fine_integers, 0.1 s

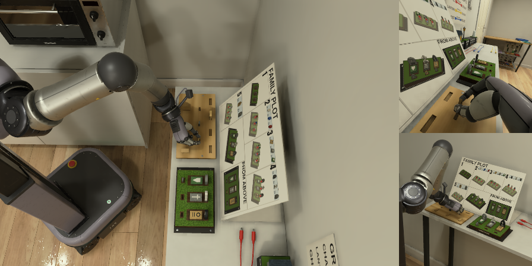R 413 -437 42, 44 -49 -75, -75 -66 -1, 1, tips 13 29 104, 14 50 105, 6 36 58, -8 34 51. Base. Camera 65 -764 1065, 32 30 -90, 68 -74 0
41260,-43729,4219,24667,-11190,9297,136,1287,2917,10421,1353,4988,10517,554,3637,5752,-834,3391,5083,0,0,0

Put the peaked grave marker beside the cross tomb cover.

36295,-46607,5728,25278,-12215,8445,0,1386,3955,10096,1516,3982,10179,549,3640,5495,-835,3394,4942,-2,6,2
